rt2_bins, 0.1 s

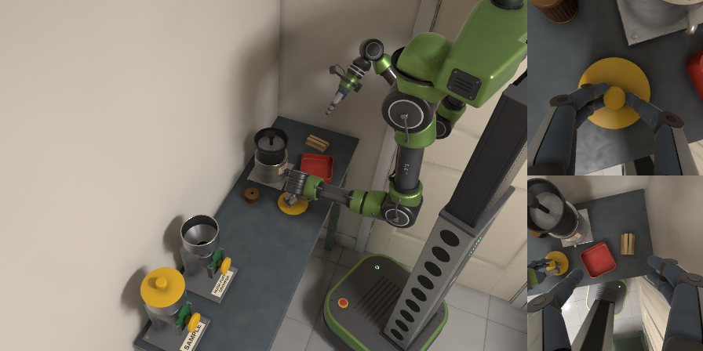R 482 -48 303, 33 9 -94, 27 -96 0, 90, tips 0 -54 146, 12 53 147, -12 53 147. L 416 232 35, 32 0 -95, 0 -100 0, 20, tips 0 20 145, 12 -17 146, -12 -19 147. Base. Camera -268 1051 1376, 48 -46 -75, -70 -71 -1

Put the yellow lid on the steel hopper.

0 128 128 128 128 128 128 73 128 128 128 128 128 128 128 128 128 128 128 130 128 128 128 244 128 128 128 128 128 128 128 128 128 128 128 128
